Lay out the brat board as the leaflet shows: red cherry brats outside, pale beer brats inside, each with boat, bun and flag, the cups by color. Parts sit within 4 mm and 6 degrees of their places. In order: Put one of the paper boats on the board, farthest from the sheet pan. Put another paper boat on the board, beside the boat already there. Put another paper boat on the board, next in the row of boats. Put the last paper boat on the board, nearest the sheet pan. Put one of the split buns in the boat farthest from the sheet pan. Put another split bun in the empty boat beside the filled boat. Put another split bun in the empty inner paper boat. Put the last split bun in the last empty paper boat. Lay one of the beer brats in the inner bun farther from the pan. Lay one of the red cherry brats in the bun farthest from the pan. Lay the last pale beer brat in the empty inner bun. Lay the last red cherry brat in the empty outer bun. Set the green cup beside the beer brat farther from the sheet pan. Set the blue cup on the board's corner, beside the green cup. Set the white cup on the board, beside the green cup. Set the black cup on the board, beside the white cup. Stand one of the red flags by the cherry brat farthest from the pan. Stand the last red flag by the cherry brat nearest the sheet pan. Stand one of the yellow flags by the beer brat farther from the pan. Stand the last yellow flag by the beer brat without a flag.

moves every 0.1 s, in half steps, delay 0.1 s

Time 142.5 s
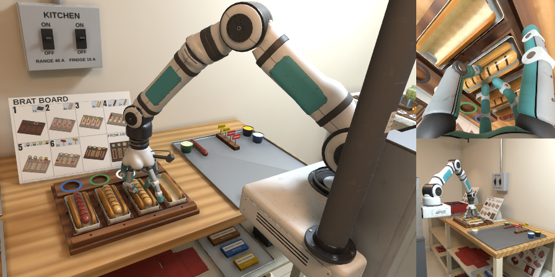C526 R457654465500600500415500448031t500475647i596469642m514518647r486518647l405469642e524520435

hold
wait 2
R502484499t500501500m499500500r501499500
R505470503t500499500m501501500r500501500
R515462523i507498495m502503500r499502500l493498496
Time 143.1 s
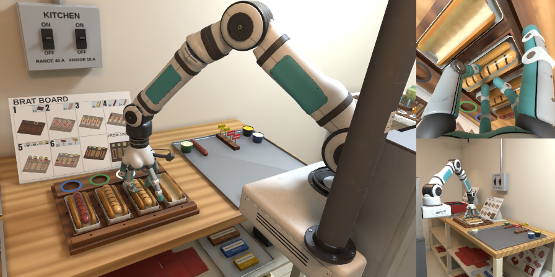C526 R457652465500600500415500448033t500474647i596469642m514519647r485519647l405469642e524520435

R523466548499500502500i512496492l488496492
R534478574497500503500i512496491m501502500r499502500l487495491
R543492590497500503500i510497492l490497492
R545500598497500505500l494498495
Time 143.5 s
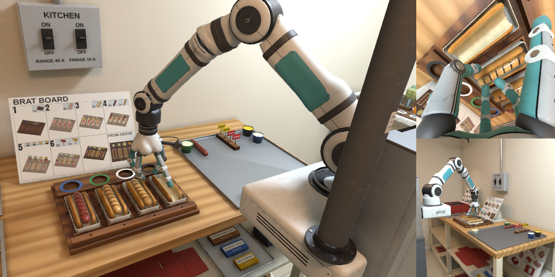C526 R463647480498600498415497448038t500473647i608465633m516522647r484521647l391465633e530517441

R545504596497500505500i505498496l496499497
R547504595497500505500
R547504595497500505500
R547504595497500505500l499500499
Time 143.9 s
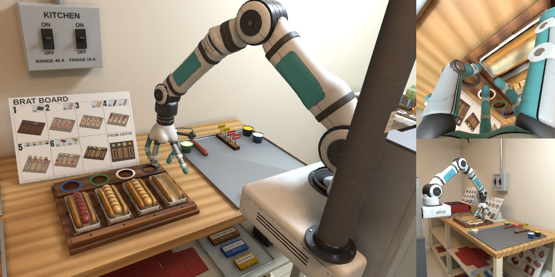C526 R473648501494600495415493448038t500473647i613463629m516522647r484522647l389464631e535520453

R545504598500500506500
R545504598500500506500l498499498
R545504596497500505500
R545504596497500505500
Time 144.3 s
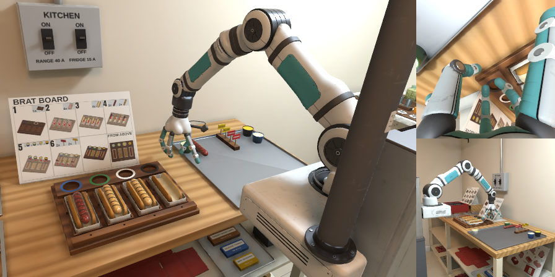C526 R481649520491599494416489448038t500473647i613463629m516522647r484522647l388464630e539524461

R545504598499500504500
R547504597499500504500
R547504595497500505500
R545504596497502505500
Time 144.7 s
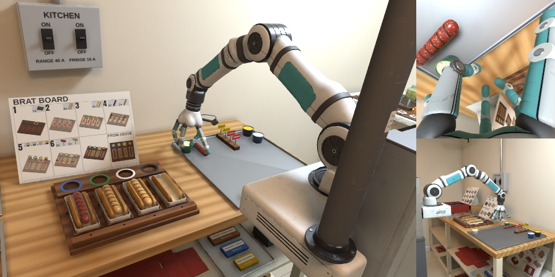C526 R491651542487599491416485448038t500473647i613463629m516522647r484522647l387463629e544534472

R544506594498502507500
R542510588
R538514579499500504500
R525518553
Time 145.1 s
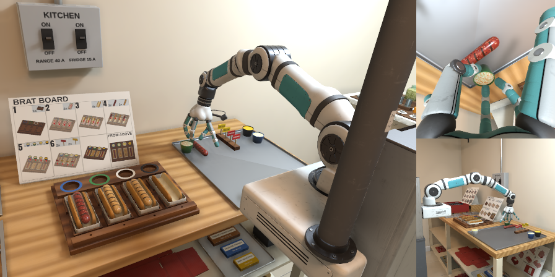C526 R500653562484598489416480449038t500473647i613463629m516522647r484522647l387463629e550549483

R516518529501500502500
R507510511
hold
hold
